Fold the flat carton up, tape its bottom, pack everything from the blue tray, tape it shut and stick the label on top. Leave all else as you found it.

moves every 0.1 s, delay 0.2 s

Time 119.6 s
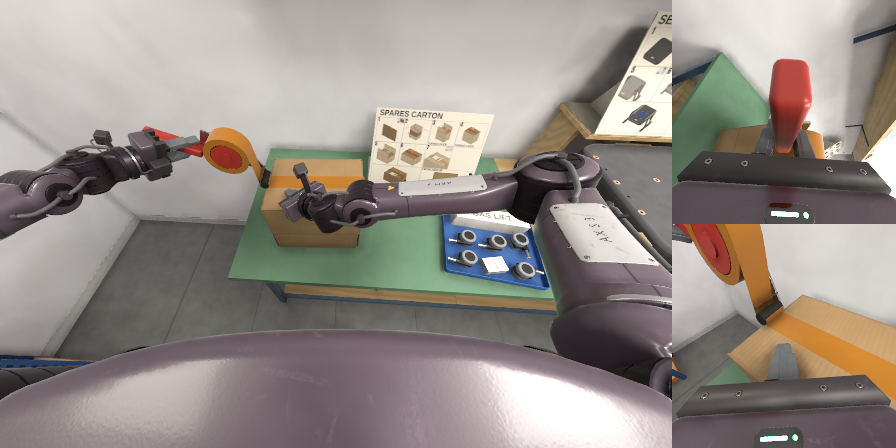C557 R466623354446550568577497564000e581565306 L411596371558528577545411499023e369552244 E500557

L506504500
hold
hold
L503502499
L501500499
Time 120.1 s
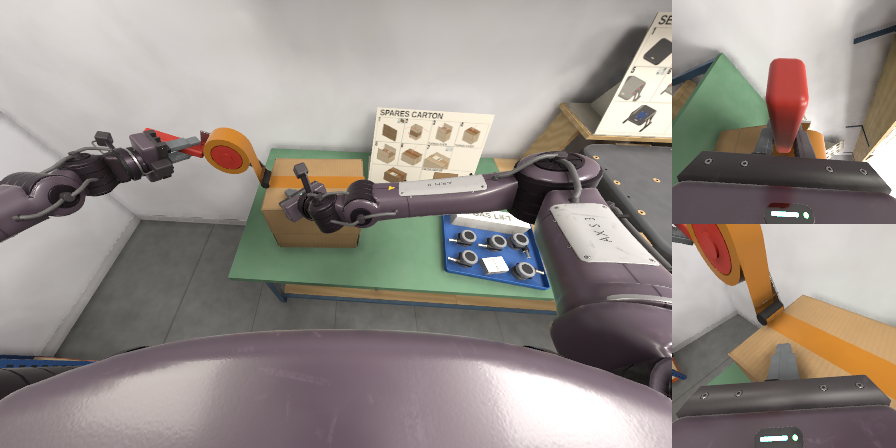C557 R466623354446550568577497564000e581565306 L411596371558528577545411499024e370552244 E500557

hold
L500499500
hold
hold
hold
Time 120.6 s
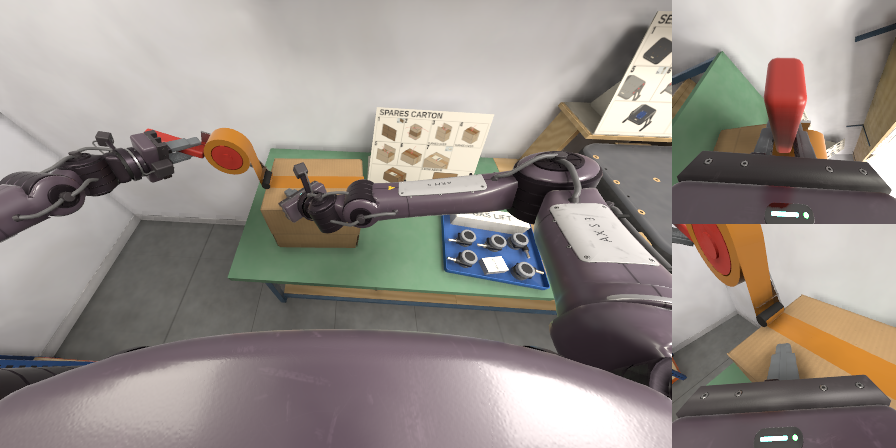C557 R466622354446550568577497564000e581565306 L411596371558529576545411499024e369552244 E500557

hold
L499499499
hold
L500499500
hold
hold
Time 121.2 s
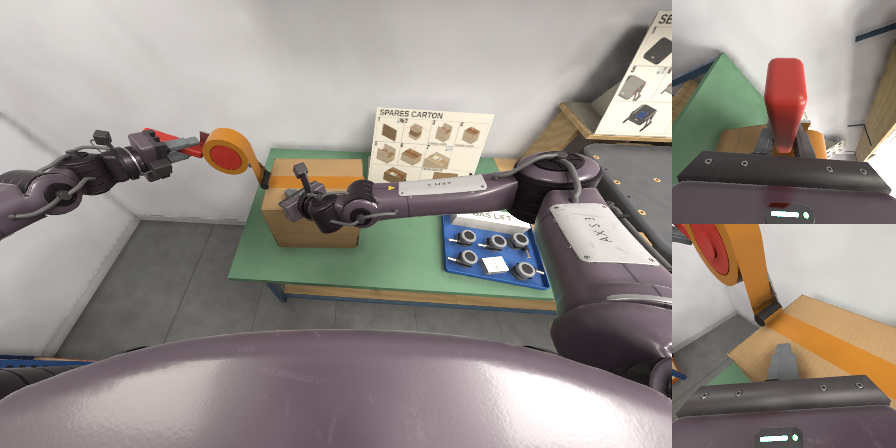C557 R466622354446550568577497564000e581565306 L411596371558529576546411499024e369552243 E500557

hold
L501500500
hold
L501501500
L501498501
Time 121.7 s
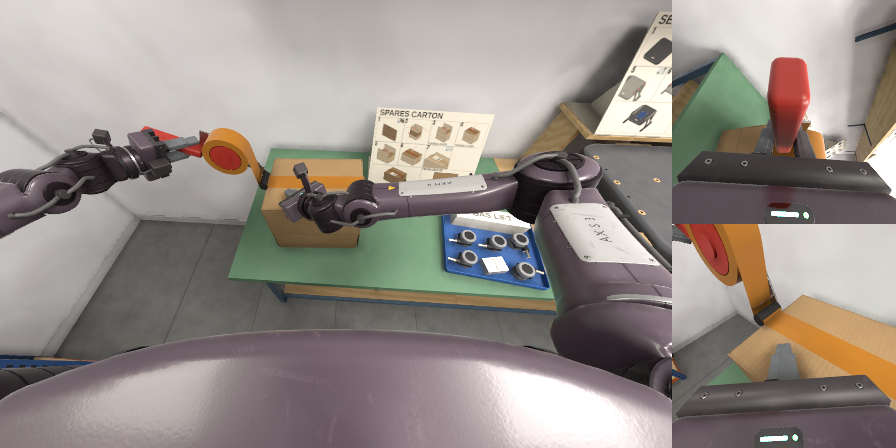C557 R466623354446550568577497564000e581565306 L410596371558530576546411499022e369552243 E500557

hold
L500498499500500498500
hold
hold
hold
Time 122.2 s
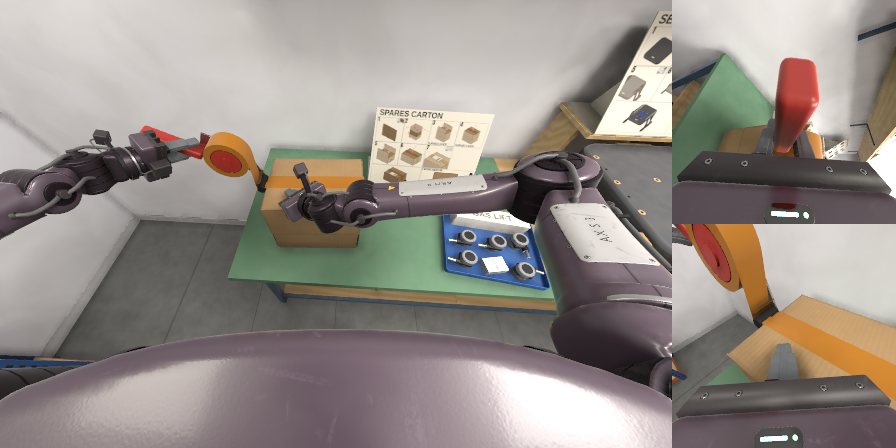C557 R466622353446550568577497564000e581565305 L410597371557530576547412500022e369552243 E500557

hold
L502498499
L504498499
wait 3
L504500500
L505502500
L505506499500500497500
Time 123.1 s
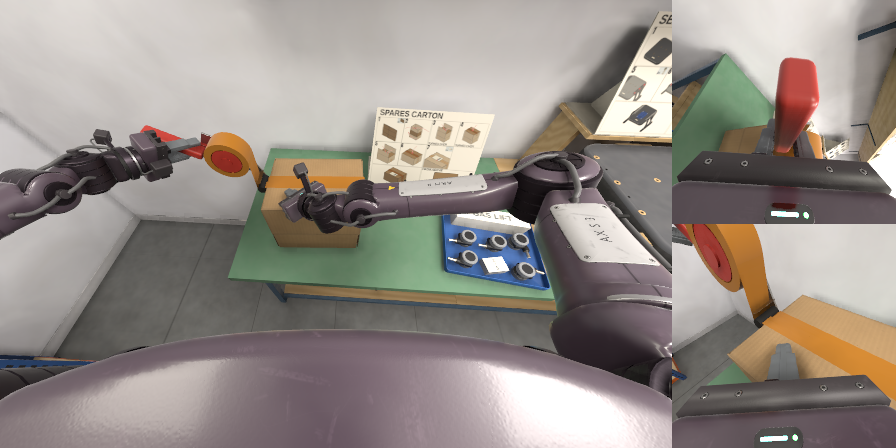C557 R466622353446550568577497564000e581565305 L411597371557531576548412499022e370552243 E500557

L505509499
L504511499
L503511499
L503512499
L503511500
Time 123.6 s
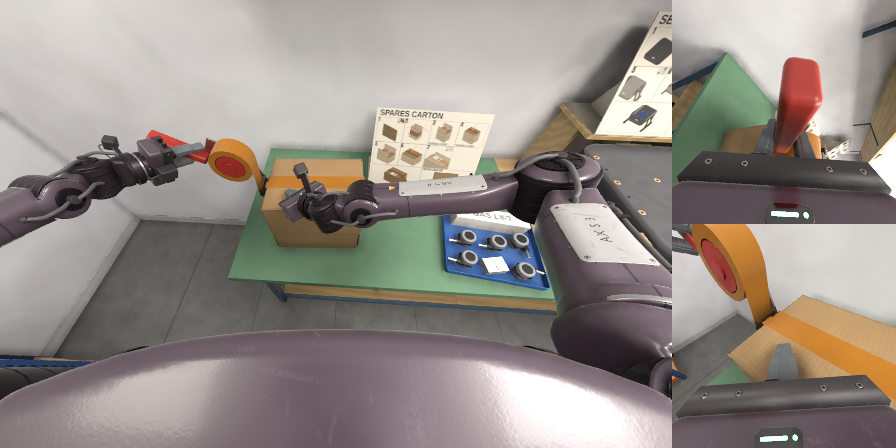C557 R466622353446550568577497564000e581565305 L412601371557531576548412499023e370552245 E500557

L503509499
L503507499
L503503499
L503500499
hold
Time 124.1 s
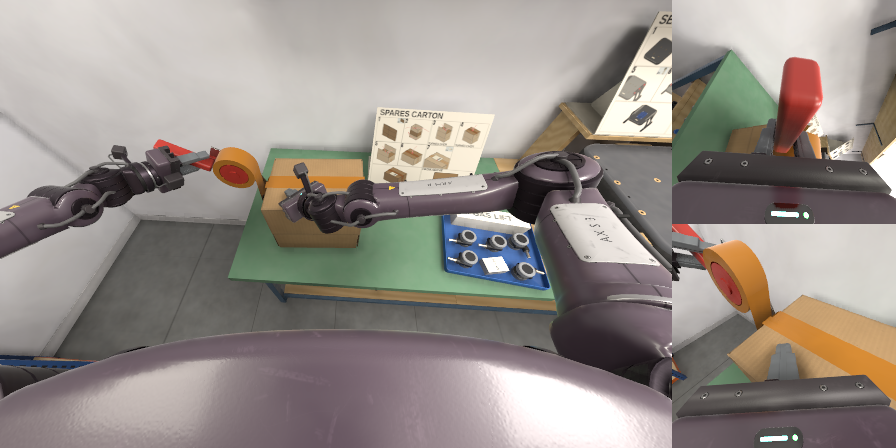C557 R466622353446550568577497564000e581565305 L412607371557531576548412499023e370553247 E500557

hold
L511489500500500505500
L520480500500500513500
L524476500500500515500
L524478499500500515500
L525481499500501515500
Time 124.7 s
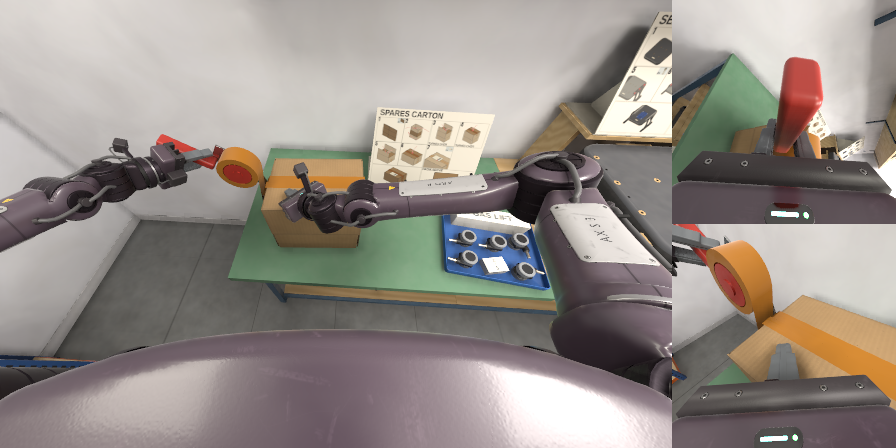C557 R466622353446550568577497564000e581565305 L416604371553537576558419499023e370552245 E500557

L523483499500501514500
L515489499500500508500
hold
hold
hold
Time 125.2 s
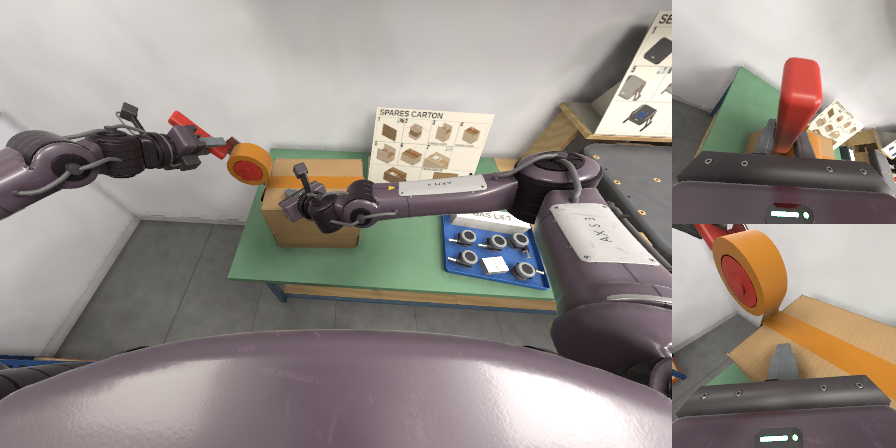C557 R466622353446550568577497564000e581565305 L426596370539551576580440499023e370550248 E500557

R509500494 L497495500
R516487489498498497540 L492492500500500498500
R529473488498495498540e533482490 L487487499500500500500
R543468486498490498540e548474480 L484483497500500502500
R554474485498485498540e556474467 L483477497501500502500
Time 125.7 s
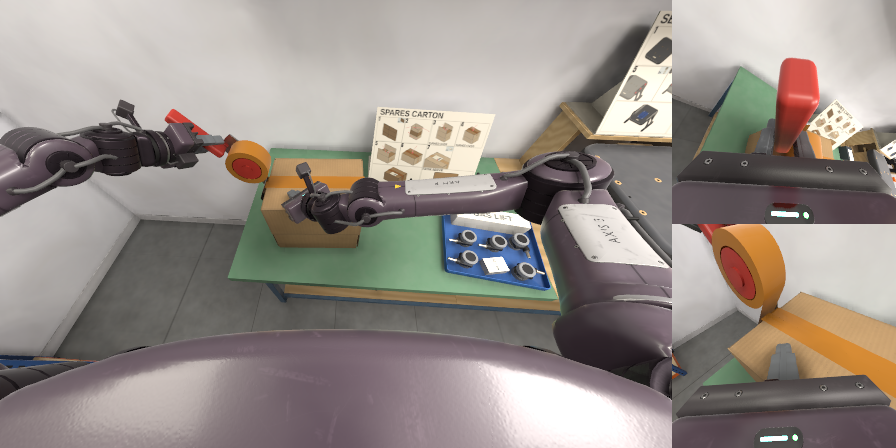C557 R469620351446552566576496565000e585564303 L424594370540551576579438499022e370550246 E500557

R560482487498482498540 L485472498501500502500
R562485489498481497540 L489468499500499503500
R562486489498481497540 L493466500500500503500
R561486489497481497532 L496464500501500503500
R562486488497480497500e525489458 L497464499501499503500
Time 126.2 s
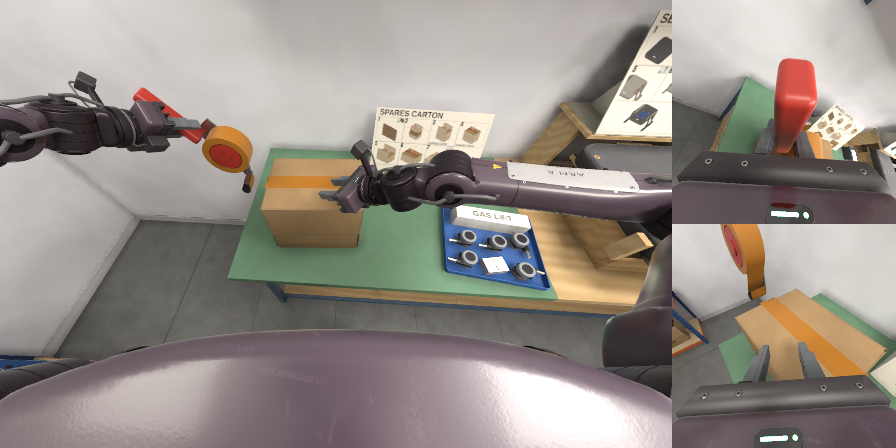C557 R498608344433556548555496583048e614552284 L415582370537553576582443499022e369549244 E500557

R563485488498480498500e516489465 L499465499500500503500e503491511
R563485488498481498500 L499467499500500503500e503488511
R561486489497482497500 L499472499501500503500
R557487490497483497500 L499478498
R545488492498486499500 L499482499500500501500
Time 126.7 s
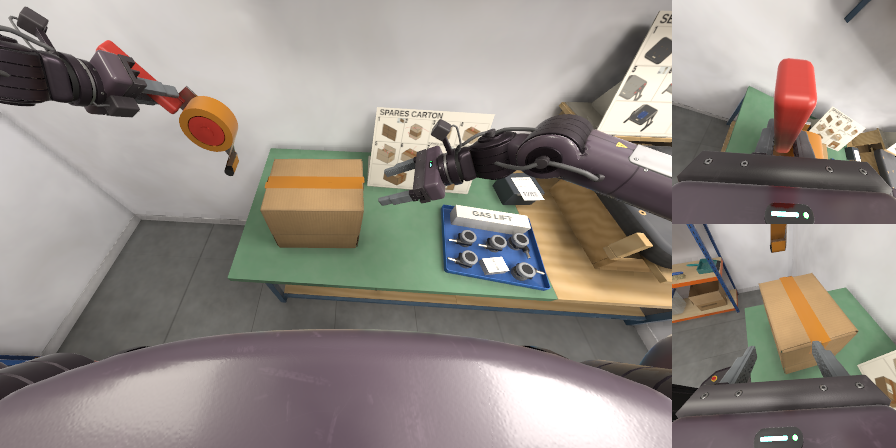C557 R531600338423561519522497597080e627547261 L413563370534556576586450499022e370545248 E500557

R531491493499490499500 L499487499
R516495496 L500492499
hold
hold
L500498498
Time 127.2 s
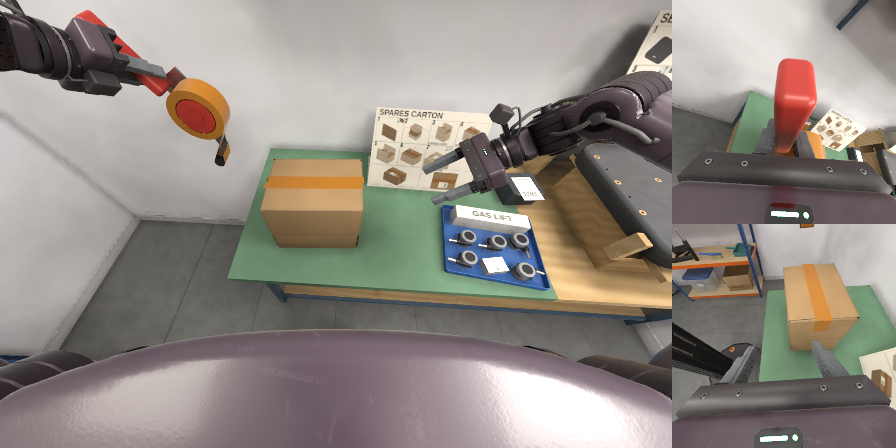C557 R552595335423564501501500600080e627545258 L412556370532557576588453499022e370543250 E500557

hold
L501498498
hold
R501500498 L501498497
hold
hold
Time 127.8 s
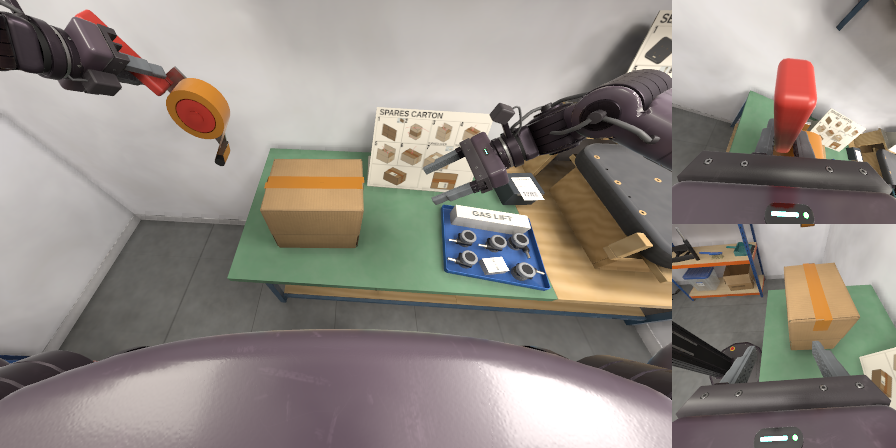C557 R552595335423564501501500600080e627545259 L412556370532557576588453499022e370543250 E500557

hold
B500501499
B503505493
B507513481
B512522468
B517530456
